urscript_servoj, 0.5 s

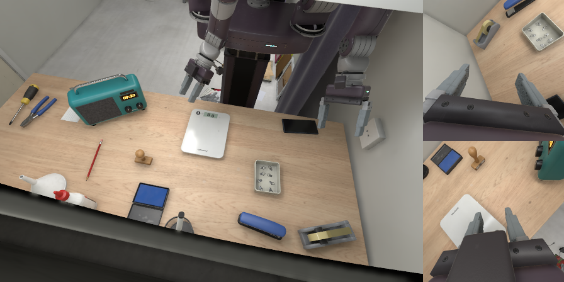R joints -23 33 36 136 41 -57 30, 338 -203 139, 55 -36 -75, -62 -78 -7, 46. L joints 17 13 31 126 -7 -31 124, 448 294 228, 65 13 -75, -51 -65 -56, 94. Torso joints 866. Camera 852 -29 711, -50 -7 -86, -19 98 3
servoj([-0.3996, 0.5676, 0.6204, 2.3692, 0.7110, -0.9949, 0.5295]) # right
rq_move(129) # right
servoj([0.2960, 0.2190, 0.5355, 2.2011, -0.1167, -0.5405, 2.1689]) # left
rq_move(0) # left
set_torso([0.866])

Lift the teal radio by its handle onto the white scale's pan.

servoj([0.3415, 0.2209, 0.5020, 2.5346, 0.2029, -0.8463, 0.3560]) # right
servoj([0.2964, 0.2123, 0.5311, 2.2045, -0.1171, -0.5328, 2.1696]) # left
set_torso([0.863])
